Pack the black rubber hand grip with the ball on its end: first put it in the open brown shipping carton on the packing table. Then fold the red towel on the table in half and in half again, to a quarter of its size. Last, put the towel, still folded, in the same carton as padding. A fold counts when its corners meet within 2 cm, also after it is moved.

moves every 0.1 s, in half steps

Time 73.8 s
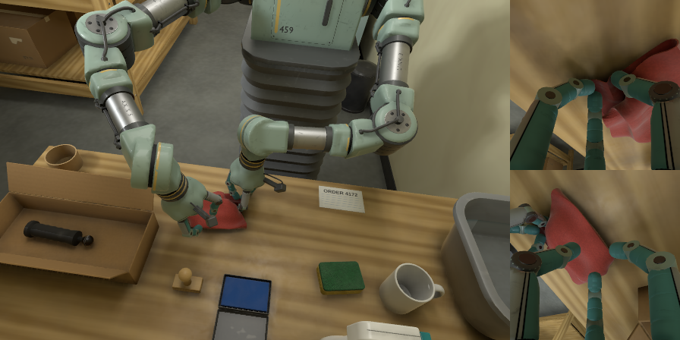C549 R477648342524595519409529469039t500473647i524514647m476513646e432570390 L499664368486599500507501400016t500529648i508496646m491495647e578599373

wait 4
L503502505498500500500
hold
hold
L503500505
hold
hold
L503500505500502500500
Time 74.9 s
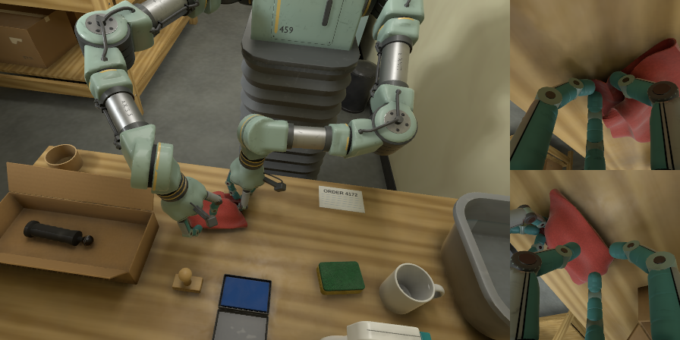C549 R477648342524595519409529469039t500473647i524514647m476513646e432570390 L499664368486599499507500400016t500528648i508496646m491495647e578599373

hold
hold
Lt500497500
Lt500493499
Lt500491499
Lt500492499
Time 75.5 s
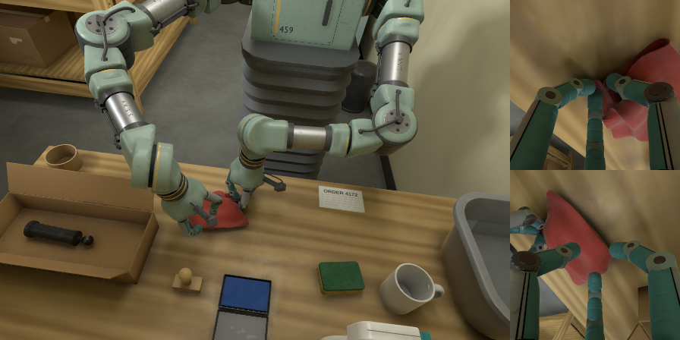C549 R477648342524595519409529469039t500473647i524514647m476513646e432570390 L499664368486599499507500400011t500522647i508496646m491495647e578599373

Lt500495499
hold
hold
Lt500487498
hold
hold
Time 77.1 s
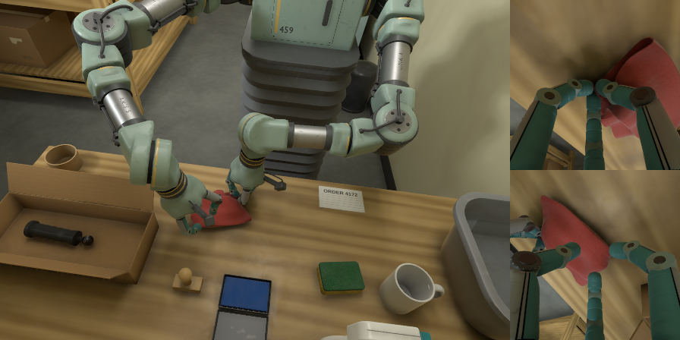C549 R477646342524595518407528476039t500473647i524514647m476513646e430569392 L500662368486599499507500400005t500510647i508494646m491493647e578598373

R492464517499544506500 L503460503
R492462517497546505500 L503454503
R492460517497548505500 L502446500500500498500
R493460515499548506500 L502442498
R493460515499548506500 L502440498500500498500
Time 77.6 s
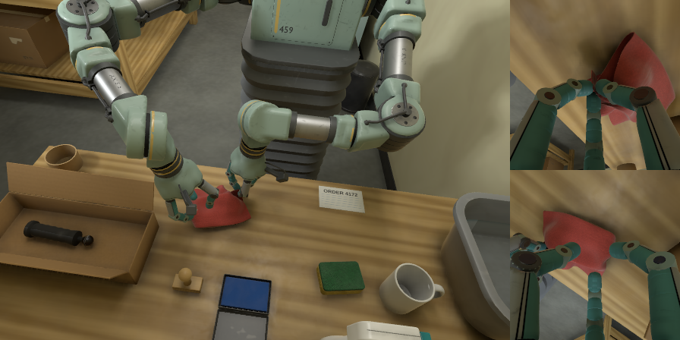C549 R475639345525597508403524507039t500473647i524514647m476513646e422565397 L500653368486599499507500400005t500510647i508494647m491493647e578593370

R492462517499548506500 L505440497500500498500
R492460517499548506500 L507438495501500496500
R492462517499548506500 L507438495501500496500
R491464521499546506500 L507438495499500496500
R491470525501546506500 L507438495499500496500
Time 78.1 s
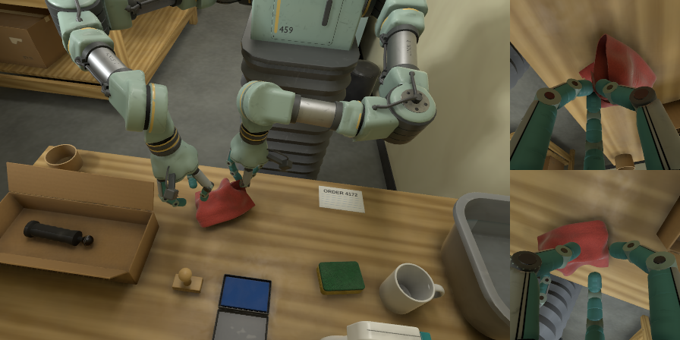C549 R473632347522598499410521539039t500473647i524514647m476513646e416562403 L501641367489599499507500400005t500509647i508494647m491493647e578584367

R490476528503548507500 L507440495
R489480532503548505500 L508438493501500496500
R488484536503548505500 L510440494501500496500
R488484536503548505500 L511440494501500496500
R488484538505548505500 L513440497501500496500
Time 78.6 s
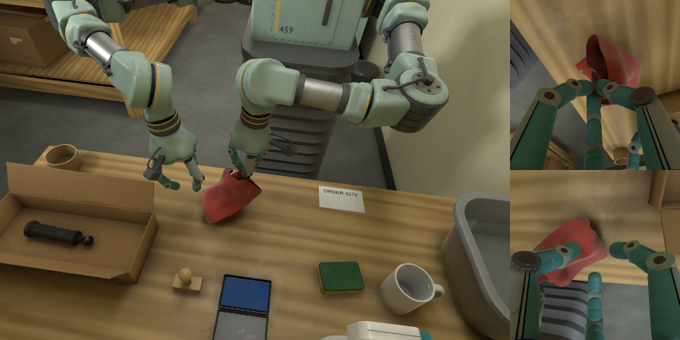C549 R469628353517598494427517567039t500473647i524514647m476513646e412560408 L502629366492600499507500400005t500509647i508494647m491493647e577574365

R488484536505548505500 L513440497501500496500
R488484536503548505500 L515440497501500496500
R488484536503548507500 L515440495499500496500
R488484536503546507500 L517440498
R488484536505546505500 L517440498501500496500
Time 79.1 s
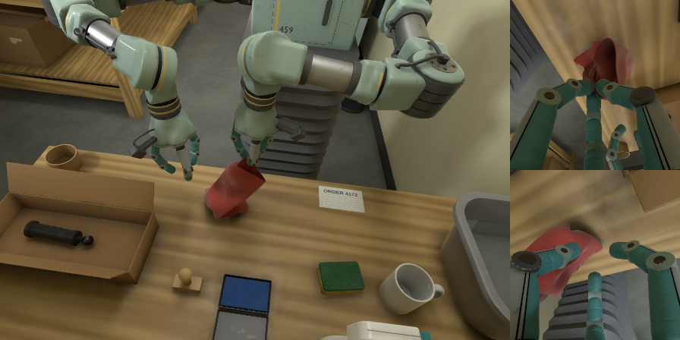C549 R466625360511599492454512588039t500473647i524514647m476513646e408559412 L504618364494600499507500400005t500509647i508494647m491493647e578565364

R488484536505548505500 L519440498
R488486536505548505500 L519440498501500496500e506462499
R489490539505548505500 L519440498e508462500
R489496539505548503500 L519442498e504462501
R489502541505548503500 L519440498500500498500e506458501
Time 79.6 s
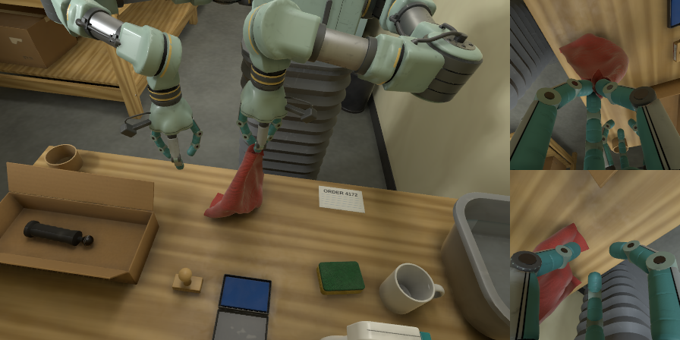C549 R463624368505600492486508599039t500473647i524514647m476513646e406559416 L508606363496600500507500400005t500509647i508494647m491493647e580556364

R489510543505546503500 L518442500500500498500e508462502
R489512543506546501500 L520440500499500496500
R489516543506546501500 L521442498
R489516543506548501500 L521444498
R489516543506548501500 L519448498500500498500
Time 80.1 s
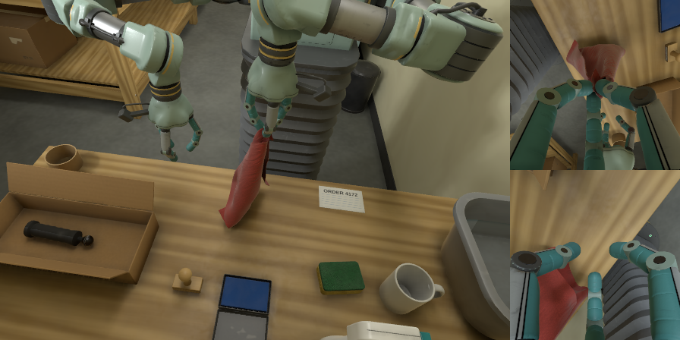C549 R460627376502600495519504598039t500473647i524514647m476513646e403561420 L511594363498600500507500400005t500509647i508494647m491493647e582547365

R489514543506548501500 L516452500
R491514541506546501500 L514458501500500498500
R492512535506540501500 L510466500500500498500
R494510529504532501500 L510472500
hold
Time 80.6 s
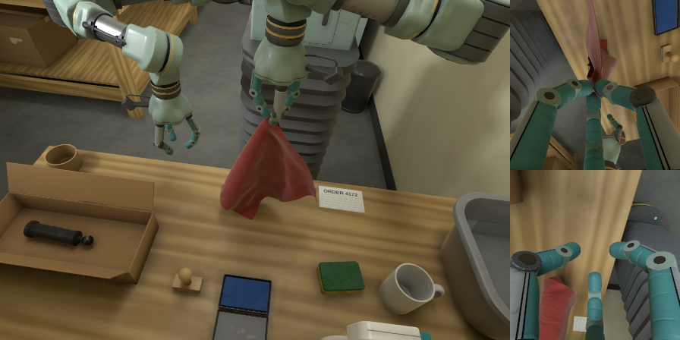C549 R458630384500600499548501588039t500473647i524514647m476513646e401564425 L514586362500600500507500400005t500509647i508494647m491493647e583541366

R500502510502510500500
R501498504
hold
hold
hold
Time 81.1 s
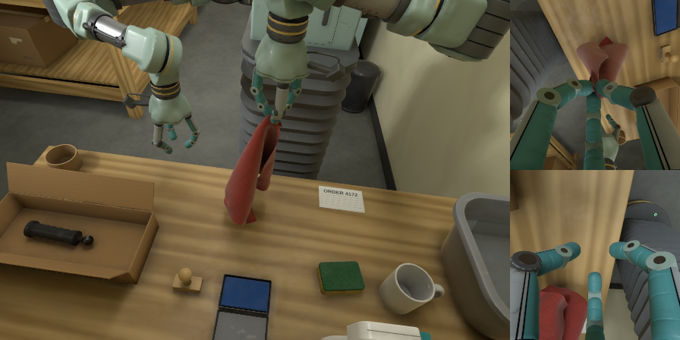C549 R457630385500600500552500586039t500473647i524514647m476513646e401564425 L514586362500600500507500400005t500509647i508494647m491493647e583540366

hold
hold
hold
hold
hold
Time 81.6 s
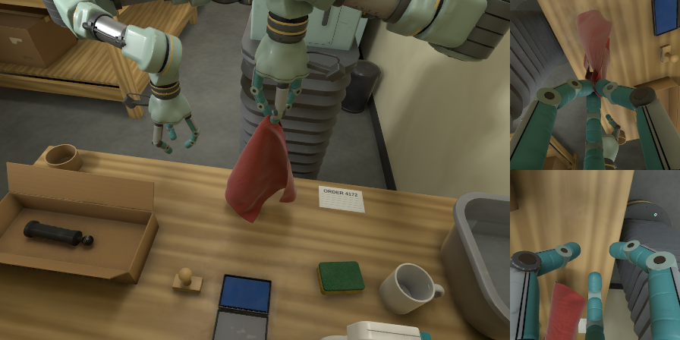C549 R457630385500600500552500586039t500473647i524514647m476513646e401564425 L514586362500600500507500400005t500509647i508494647m491493647e583540366

hold
hold
hold
hold
hold
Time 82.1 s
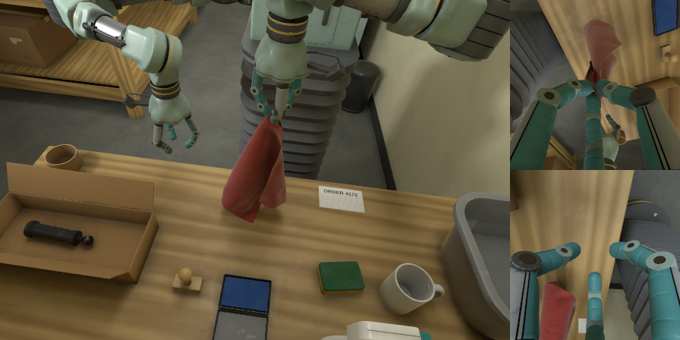C549 R457630385500600500552500586039t500473647i524514647m476513646e401564425 L514586362500600500507500400005t500509647i508494647m491493647e583540366

hold
hold
hold
hold
hold
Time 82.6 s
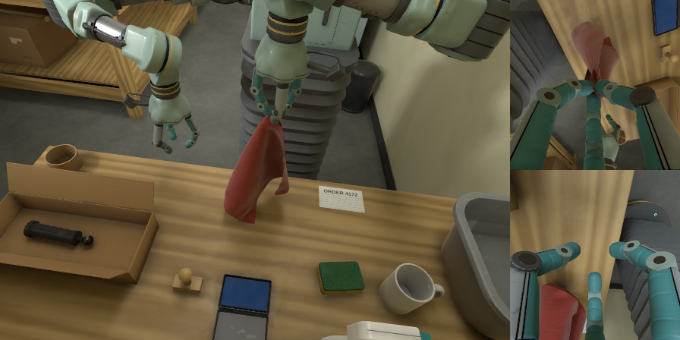C549 R457630385500600500552500586039t500473647i524514647m476513646e401564425 L514586362500600500507500400005t500509647i508494647m491493647e583540366

hold
hold
hold
hold
hold
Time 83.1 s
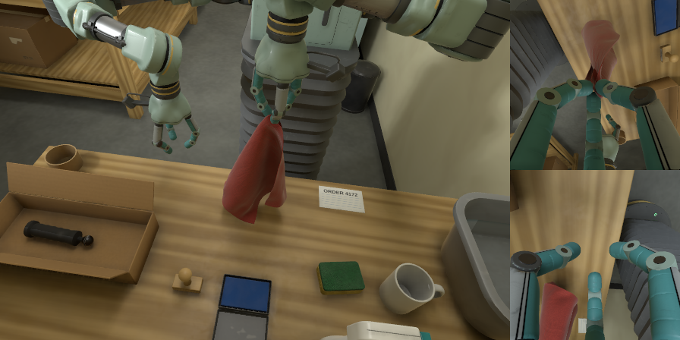C549 R457630385500600500552500586039t500473647i524514647m476513646e401564425 L514586362500600500507500400005t500509647i508494647m491493647e583540366

hold
hold
hold
hold
hold
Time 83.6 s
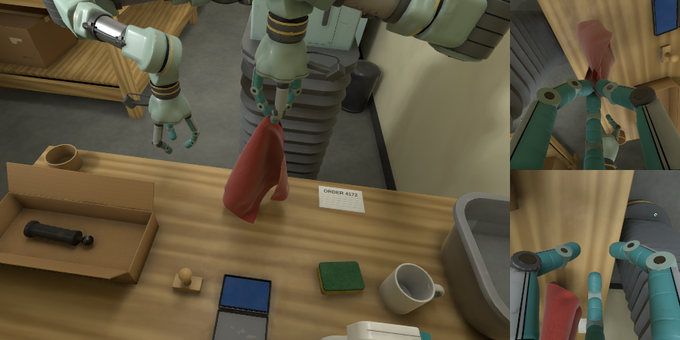C549 R457630385500600500552500586039t500473647i524514647m476513646e401564425 L514586362500600500507500400005t500509647i508494647m491493647e583540366

hold
hold
hold
hold
hold
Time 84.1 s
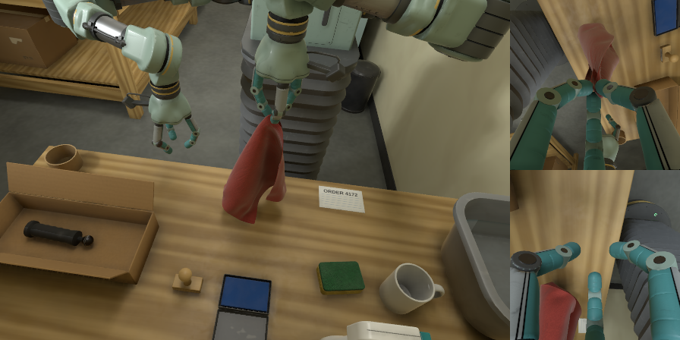C549 R457630385500600500552500586039t500473647i524514647m476513646e401564425 L514586362500600500507500400005t500509647i508494647m491493647e583540366

hold
hold
hold
hold
hold
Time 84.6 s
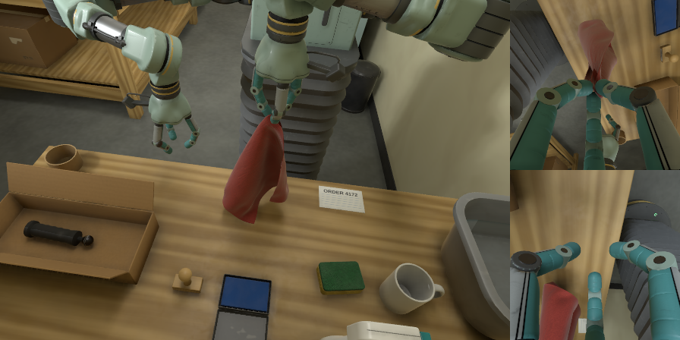C549 R457630385500600500552500586039t500473647i524514647m476513646e401564425 L514586362500600500507500400005t500509647i508494647m491493647e583540366

hold
hold
hold
hold
hold
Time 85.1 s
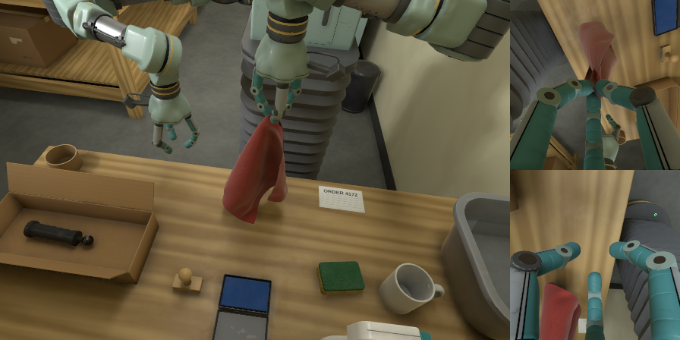C549 R457630385500600500552500586039t500473647i524514647m476513646e401564425 L514586362500600500507500400005t500509647i508494647m491493647e583540366

hold
hold
hold
hold
hold
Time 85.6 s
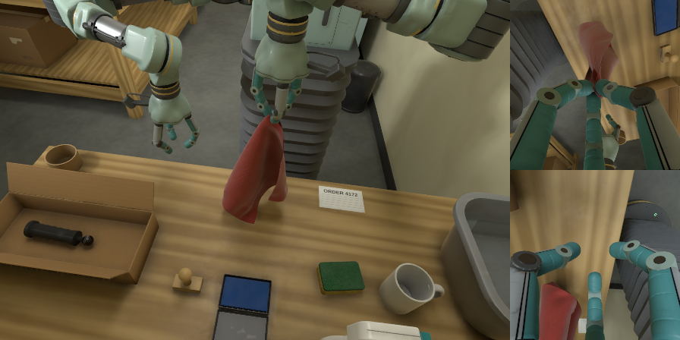C549 R457630385500600500552500586039t500473647i524514647m476513646e401564425 L514586362500600500507500400005t500509647i508494647m491493647e583540366

hold
hold
hold
hold
hold
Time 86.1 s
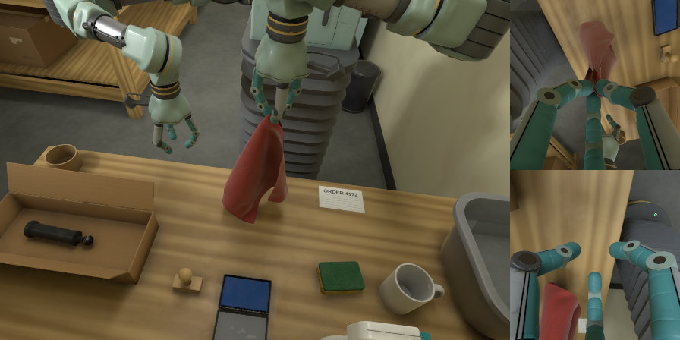C549 R457630385500600500552500586039t500473647i524514647m476513646e401564425 L514586362500600500507500400005t500509647i508494647m491493647e583540366

hold
hold
hold
hold
hold
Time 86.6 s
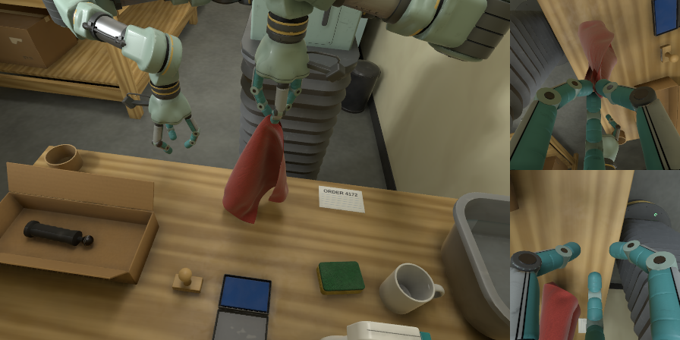C549 R457630385500600500552500586039t500473647i524514647m476513646e401564425 L514586362500600500507500400005t500509647i508494647m491493647e583540366

hold
hold
hold
hold
hold
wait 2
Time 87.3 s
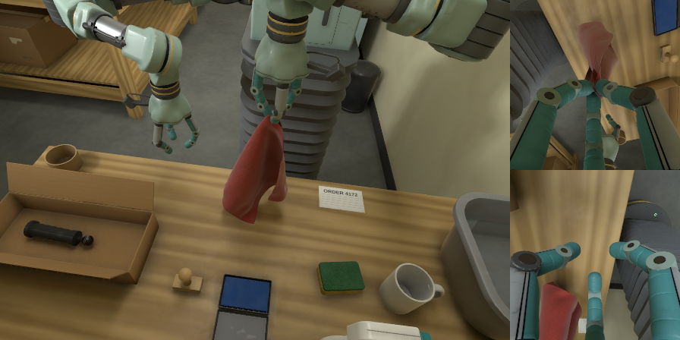C549 R457630385500600500552500586039t500473647i524514647m476513646e401564425 L514586362500600500507500400005t500509647i508494647m491493647e583540366

hold
hold
R504496501498500498500t500499500i501501500m499501500 L503496503
R506496501t500491500i508504500m493505500 L505496503500502500500
R511494498497498495500 L505494503500506500500
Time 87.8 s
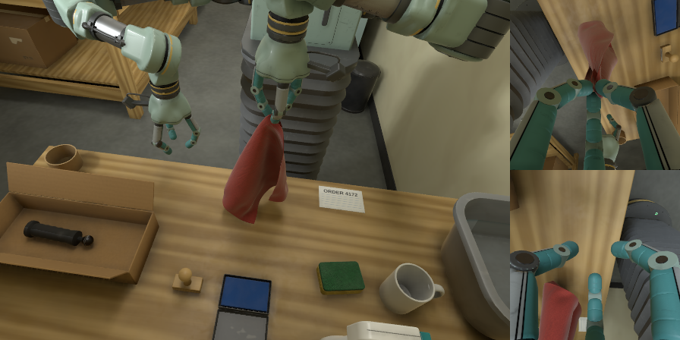C549 R457630384501600500552500586047t500468647i527516647m473516647e400564426 L514585362500600500506500400005t500509647i508494647m491493647e583540366

R515492497495498493500i506503500 L507494504500512500500
R521490496492498488500 L510492502500516500500
R526490495491500484500 L514492503500520500500
R530488492490498479500 L516490503500522500500
R533486489487498477500e495504515 L518490504500526500500
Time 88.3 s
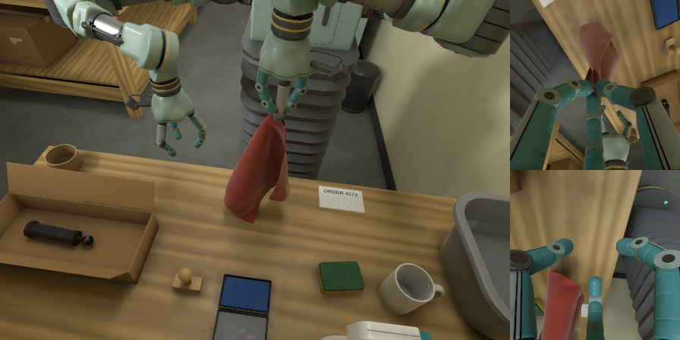C549 R462629383511599494551499586056t500464647i531518647m469518647e400566428 L516584362500600500494500400005t500509647i508494647m491493647e585538366

R537486488485498474500 L518488502500530500500
R539484488484498472500 L520488502500534500500
R544484487484498470500 L522486503500538500500
R546482486482498469500 L524486503500540500500
R549482484481498467500 L524484503500540502500
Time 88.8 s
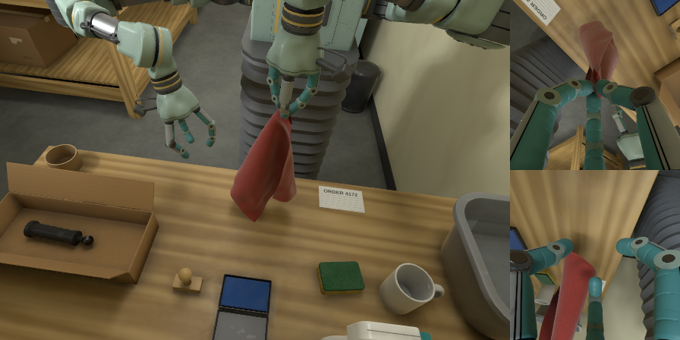C549 R471626379531594484549499587056t500464647i531518647m469518647e398567432 L520582362500600500469500405005t500509647i508494647m491493647e589536367

R551482483481498465500 L524484503500542502500
R553482483481498463500 L524484503500542500500
R553482483480498463500 L524484503500544500500
R553482483479496465500 L524486503500544500500
R553482483479496465500 L524486503500544500500
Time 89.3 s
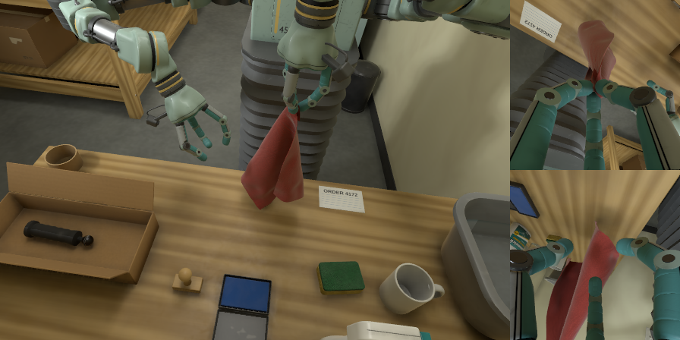C549 R482622375554580473547499588056t500464647i531518647m469518647e397572436 L524579363500600500441500419005t500509647i508493647m491493647e593532368

R553482483481496465500 L526484504500542500500
R551484483481498465500 L524484503500542500500
R549484484481498467500 L524486503500540500500
R546486486482498469500 L522486503500538500500
R542486487484498472500 L520488504500534500500
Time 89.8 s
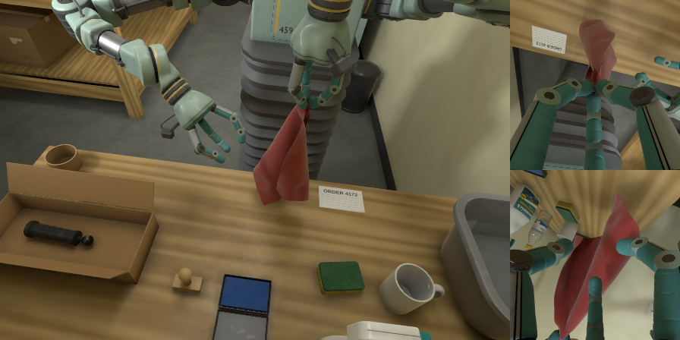C549 R491619371570563465545499589056t500464647i531518647m469518647e397577438 L528577363500600500422500437005t500509647i508493647m491493647e597529369

R539488488485498474500 L518488504500532500500
R535488489487498477500 L516490503500528500500
R533490491488498479500 L516490501500524500500
R528490492491500484500 L514490501500520500500e508502500
R524492495493500486500 L512492503500516500500e506502499
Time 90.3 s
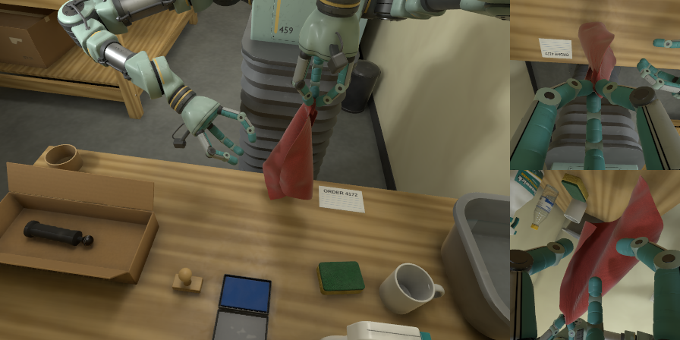C549 R499617368580546461544500590056t500464647i531518647m469518647e399582437 L531575363500600500411500455005t500509647i508493647m491493647e600527370

R517492498494500490500 L507494504500512500500
R513496499495500493500 L507496504500508500500
hold
hold
hold
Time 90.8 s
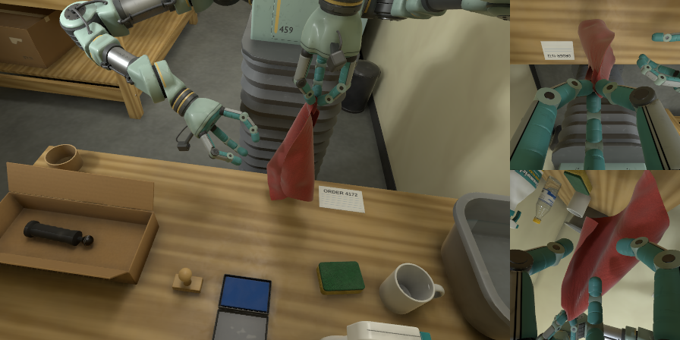C549 R500616368581542460544500590056t500464647i531518647m469518647e399584437 L532575363500600500409500459005t500509647i508493647m491493647e601527370

hold
hold
hold
R505496503
hold
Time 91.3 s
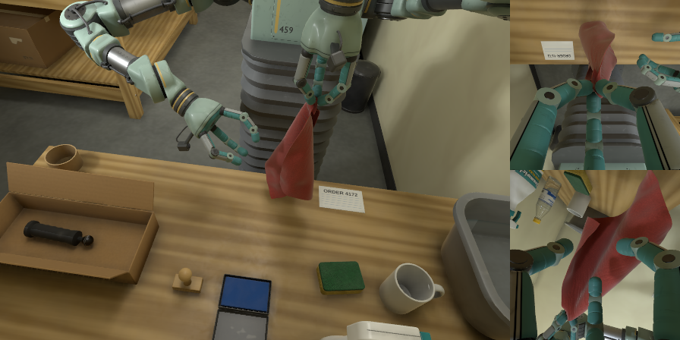C549 R500616368581542460544500590056t500464647i531518647m469518647e399584437 L532575363500600500409500459005t500509647i508493647m491493647e601527370

hold
hold
hold
hold
hold
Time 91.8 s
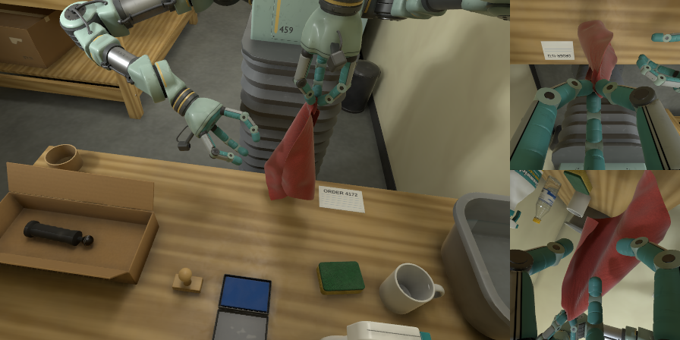C549 R500616368581542460544500590056t500464647i531518647m469518647e399584437 L532575363500600500409500459005t500509647i508493647m491493647e601527370

hold
hold
R504498501
R508500500500502500500
R515502499500504500500e505502487
R527504498500510500500
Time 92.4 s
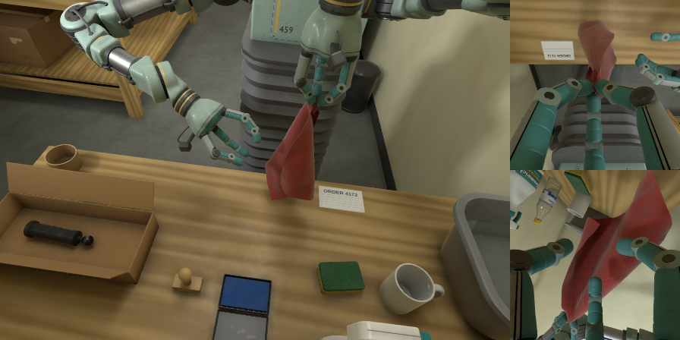C549 R501617367581542459545500589056t500464647i531518647m469518647e400585436 L532575363500600500409500459005t500509647i508493647m491493647e601527370

R538506494500516500500
R551508491500522500500
R559510484500526500500
R566512478500530500500
R570516472500530500500e573600455
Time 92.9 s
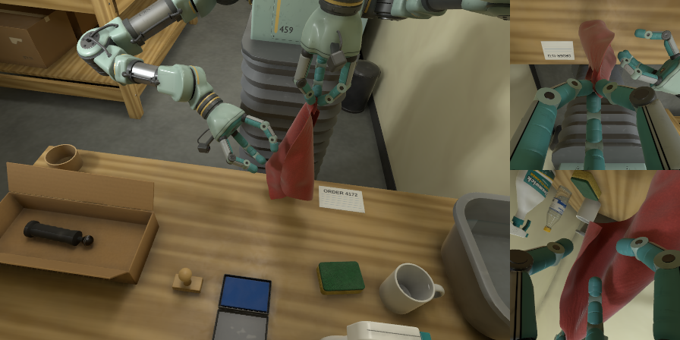C549 R512620364574543447558500581056t500464647i531518647m469518647e407597431 L532575363500600500409500459005t500509647i508493647m491493647e601527370

R569520464498524500500e576586451
R566524459498516500500e572566450
R558526458
R549526464
R535520473
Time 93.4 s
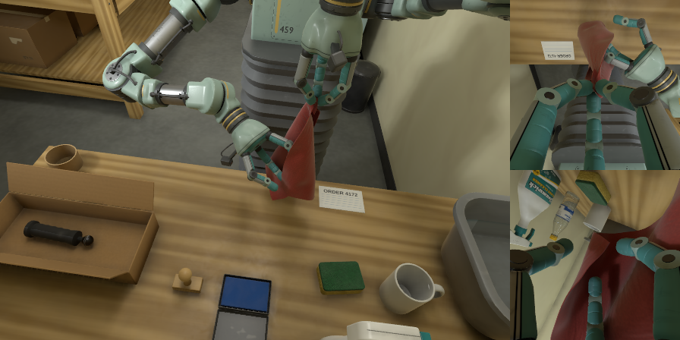C549 R523624356569542441565500576056t500464647i531518647m469518647e421611422 L532575363500600500409500459005t500509647i508493647m491493647e601527370

R524512483
R514504491
hold
R504498501
hold
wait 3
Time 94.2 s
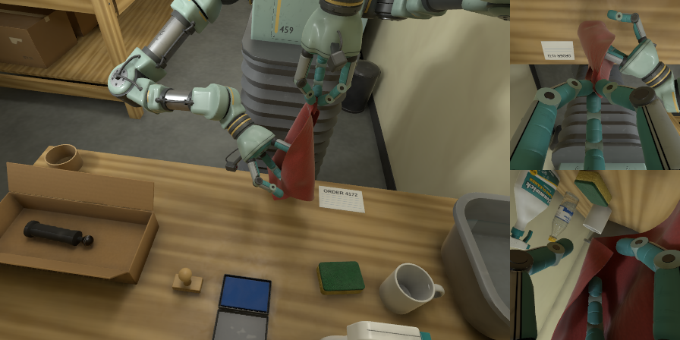C549 R526626354569542441566500576056t500464647i531518647m469518647e424613420 L532575363500600500409500459005t500509647i508493647m491493647e601527370

hold
hold
hold
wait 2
Rt500517500i489494501m510494501
Rt500512503i492496502m508495502
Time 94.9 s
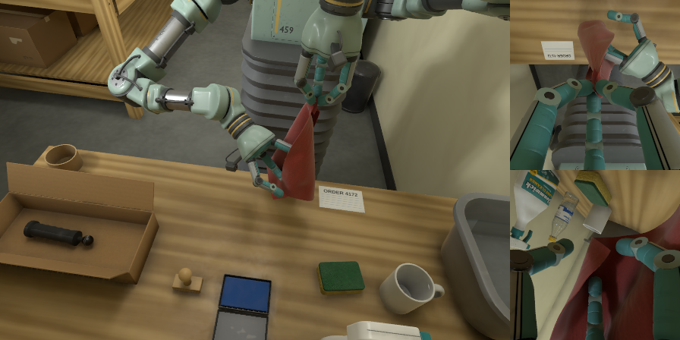C549 R526626354569542441565500576051t500467647i530517647m471517647e424613420 L532575363500600500409500459005t500509647i508493647m491493647e601527370

Rt500513502i492496502m508495502
Rt500516499i491495502m508495502
Rt500517496i490494500m509494500
Ri488493498m511493499
Ri488493497m512493497
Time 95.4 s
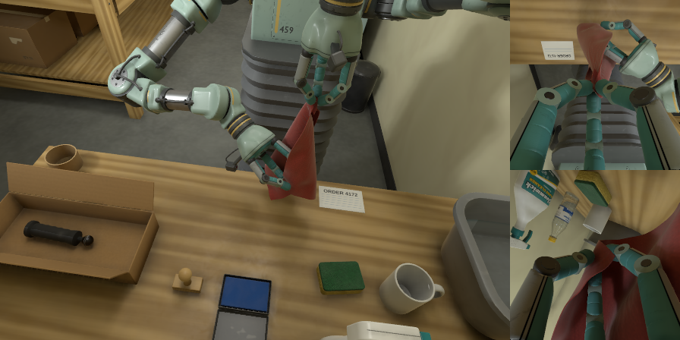C549 R526626354569542441565500576013t500492646i515509649m484509649e424613420 L532575363500600500409500459005t500509647i508493647m491493647e601527370

Rt500502500
hold
hold
hold
hold
